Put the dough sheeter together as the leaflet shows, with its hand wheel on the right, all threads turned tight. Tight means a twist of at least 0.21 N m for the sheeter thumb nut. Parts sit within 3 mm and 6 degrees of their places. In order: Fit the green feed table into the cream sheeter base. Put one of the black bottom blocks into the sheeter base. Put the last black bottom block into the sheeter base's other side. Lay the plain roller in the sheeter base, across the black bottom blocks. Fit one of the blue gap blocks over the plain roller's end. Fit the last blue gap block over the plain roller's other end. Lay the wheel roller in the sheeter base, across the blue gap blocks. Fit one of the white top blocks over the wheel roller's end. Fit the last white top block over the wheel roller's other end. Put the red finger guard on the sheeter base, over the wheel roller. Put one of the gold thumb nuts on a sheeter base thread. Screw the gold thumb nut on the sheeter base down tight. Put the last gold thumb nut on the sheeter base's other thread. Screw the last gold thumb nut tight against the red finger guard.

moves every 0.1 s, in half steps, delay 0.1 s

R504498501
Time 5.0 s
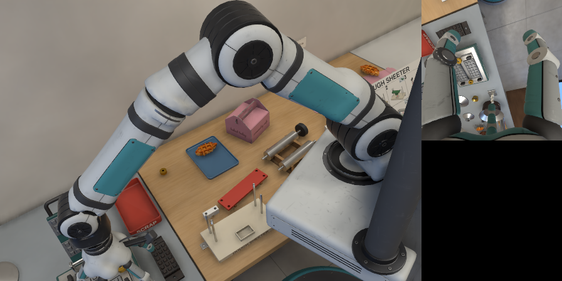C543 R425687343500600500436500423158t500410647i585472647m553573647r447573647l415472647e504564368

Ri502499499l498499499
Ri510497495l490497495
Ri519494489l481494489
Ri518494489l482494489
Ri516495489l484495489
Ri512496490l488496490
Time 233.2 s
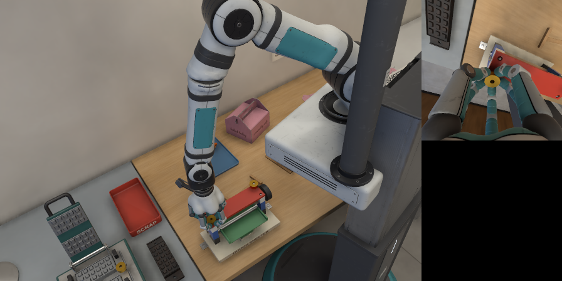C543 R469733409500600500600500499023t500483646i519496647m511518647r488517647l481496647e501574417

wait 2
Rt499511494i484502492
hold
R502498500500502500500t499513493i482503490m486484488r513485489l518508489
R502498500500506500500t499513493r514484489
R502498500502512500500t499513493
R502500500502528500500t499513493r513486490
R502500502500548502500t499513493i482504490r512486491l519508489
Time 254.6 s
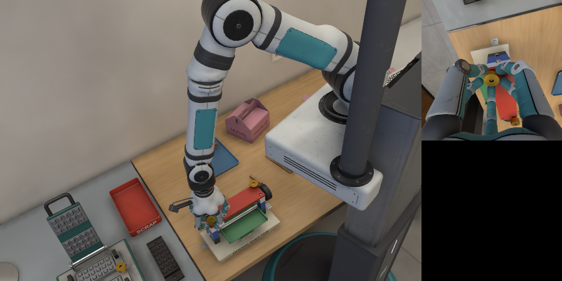C543 R470734409500600501539499592037t500473646i525492646m515521646r484521646l475492647e501575416

R502498500500392500500r500500501
R502498500498394500500i499500500
R504498501498394500500
R504498503500392500500
R502498500500392500500
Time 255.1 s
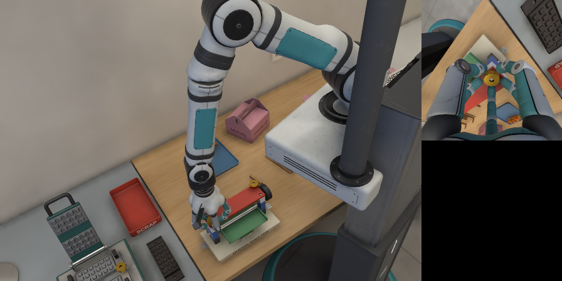C543 R470734409500600500444500583037t500473647i525492647m515521647r484522647l474492647e501574416

R502498500500392500500
R502500500500392500500
R502500500500394500500
R502498500500394500500
R502498500500392500500
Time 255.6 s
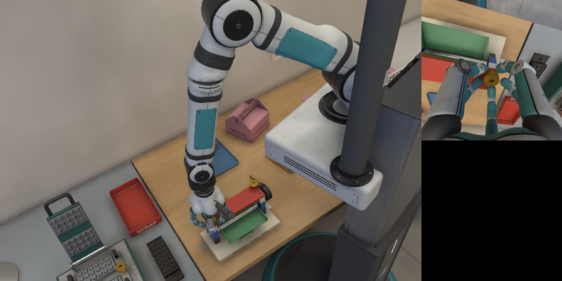C543 R470734409500600500400500498037t500473647i525492647m515521647r484522647l474492647e501574416

R502498500500392500500
R502498500500392500500
R502498500500394500500
R504498501500394500500
R504498501500392500500
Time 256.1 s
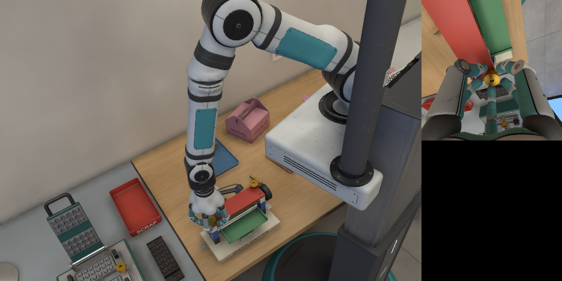C543 R470734409500600500447500415037t500473647i525492647m515521647r484522647l474492647e501574416

R502498500500392500500
R502498500500392500500
R502498500500392500500
R502498500502392500500
R502498500502394500500
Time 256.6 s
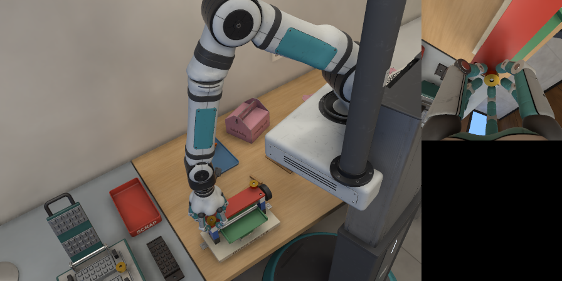C543 R470734409500600500544500410037t500473647i525492647m515521647r484522647l474492647e501574416

R502498500500394500500
R502498500498392500500
R502498500500392500500
R502500500500394500500
R502500500500414500500
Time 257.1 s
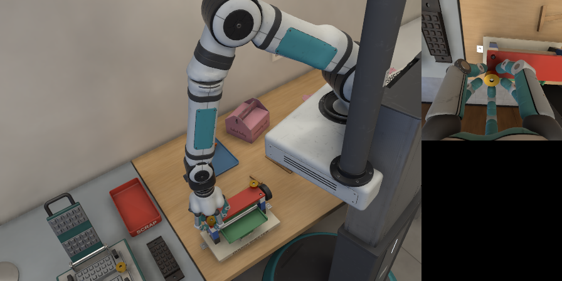C543 R470734408500600500599500487037t500473647i525492647m515521647r484522647l474492647e501575416

R502498502500454500500
hold
hold
hold
Rt500504500i497501500m498497500r502497500l503501500
R502498500500502500500t500507500i494502500m496494500r504494500l506502500
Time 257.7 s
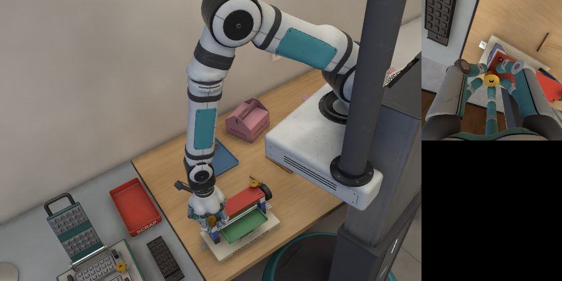C543 R470734409500600500600500508036t500474647i525492647m515521647r484521647l475492647e501574416

R502498500500504500500t500510500i491503500m494492500r506492500l510503500
R502498500500508500500t500506500i495502500m497495500r504495500l505502500
R502498500500520502500t500501499i495502499m499499499r501499499l506502499
R502500500500536502500t500505497i496502497m496495496r504494496l505502497
R502500500500564500500t500510495i489504494m491489493r508487493l512503494
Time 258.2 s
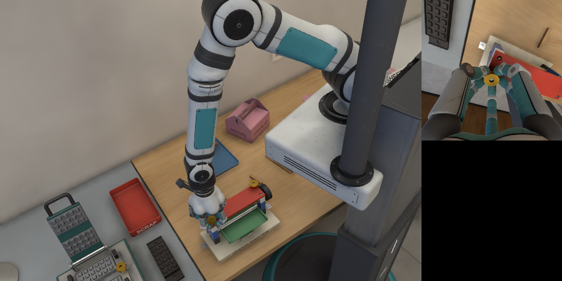C543 R470734409500600500600500492026t500479647i519494647m513517647r488518648l480494647e501574416

R502500500500590500500t500514493i483506490m487484489r511482489l518505489
R502498500500602500500t500515493i482506490m487483489r512481489l519505489
R502498500500602500500r511481488
R502498500500604500500i483507490
R502498500500604502500
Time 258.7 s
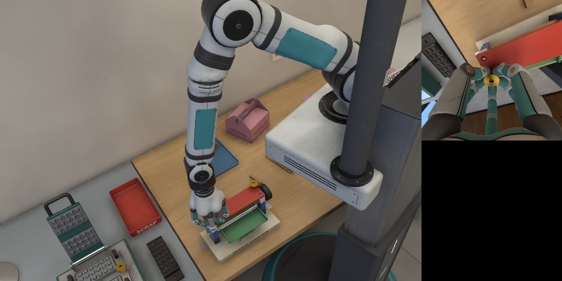C543 R470734409500600500556500417023t500481647i517493646m512515647r489517647l481494647e501575416

R502498500500604502500
R500498500500604500500
R500498500500604500500
R500498500500604500500i484508490m487485489r509481488
R500498500500604500500
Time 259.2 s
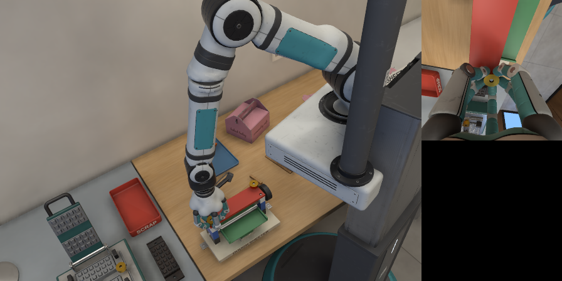C543 R470734409500600500463500407023t500481647i517494646m512515647r489517647l481494647e501575416

R500498502500604500500
R500498502500604502500
R500498502500604502500
R502498502500602500500
R502498502500602500500
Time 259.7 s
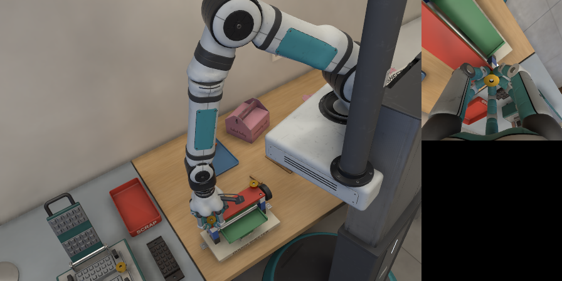C543 R470734408500600500403500477023t500481647i518494646m511516647r489517647l481494647e501575416

R502498502500604500500
R502498502500604500500
R502498502500604500500
R502498502500604502500t500515492r508481489l519505489
R502498502500604502500
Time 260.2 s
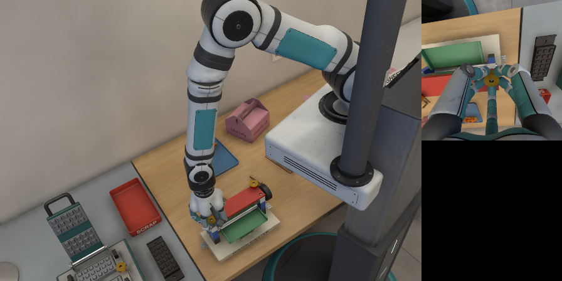C543 R470734408500600500425500566023t500481647i518494646m511515647r488517647l481494647e501575416

R504498503500604500500
R504498503500604500500
R504498503500604500500
R504498503500604500500
R504498503500604500500
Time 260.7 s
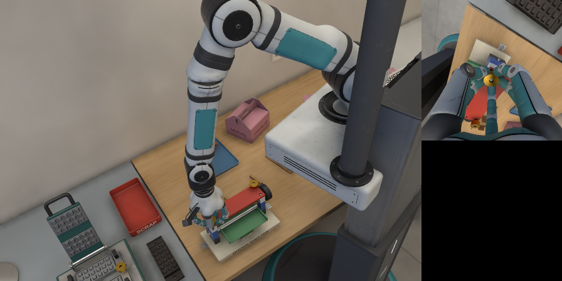C543 R469734409500600500512500599023t500481647i517494646m511516647r488516647l481494647e501575416

R504498501500604500500
R504498501500604500500
R504498501502604500500
R504498501502594500500
R504498501500556500500
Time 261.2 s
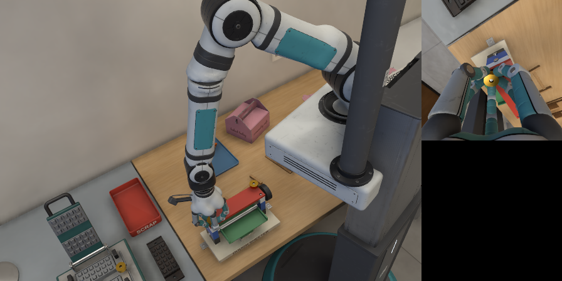C543 R470734409500600501587500549023t500481647i517494646m511516647r488516647l481493647e501575416

R502498500500520500500m489484490r509481489l519506489
hold
hold
R502498500500498500500t500511495i489505494m492489493r506486493l514504493
Rt500503498i497502498m498497498r502496498l504501498
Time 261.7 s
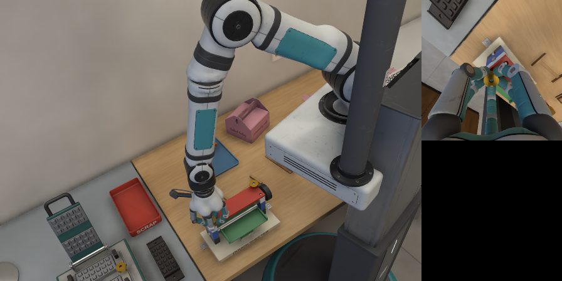C543 R470734409500600500591500542023t500481647i517494646m511516647r488517647l481494647e501575416

R502498500500496500500t500499500i501500500m500501500r500501500l499500500
R504498501500490500500
R504498499500476500500t500499500i501500500m501500500r500500499
R502498498500458500500m501500500r500500499l500500499
R502498500500430500500t500497499i503499499m502502499r498503499l497499499
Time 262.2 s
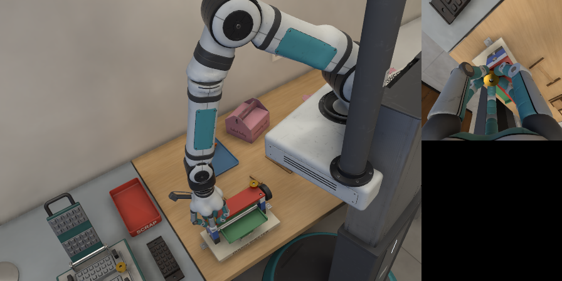C543 R470734409500600501582499557028t500478648i520494647m512518648r487518647l479493647e501575416

R502498500500406500500t500494499i506497499m505505499r497505500l493498499
R502500500500394500500t500495499i507497500r497504500l493498500
R502498500500392500500i504498500m503503500l496499500
R502498500498392500500i501500501l500500501
R502498500498392500500t500501500
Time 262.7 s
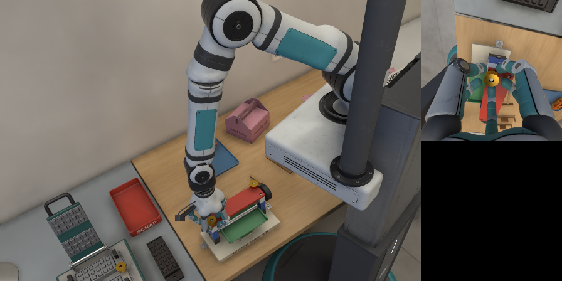C543 R470734408500600500502500600038t500473646i526491646m516522647r484522647l473491646e501575416

R502498502500392500500
R502498500500392500500l501501500
R502498500500392500500r500499500
R502498500500392500500
R502498500500392500500
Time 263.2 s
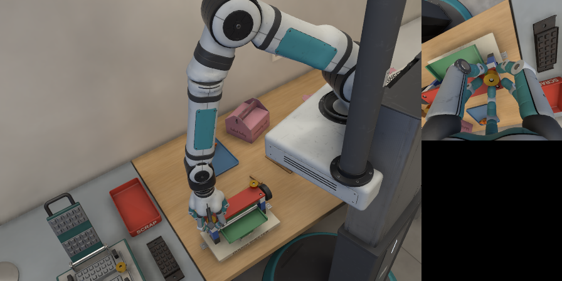C543 R470734409500600500416500555038t500474646i525492647m516522647r484522647l474492647e501575416

R502498500500392500500
R504498501500392500500
R504500501500392500500
R502500500500392500500
R502498500500394500500
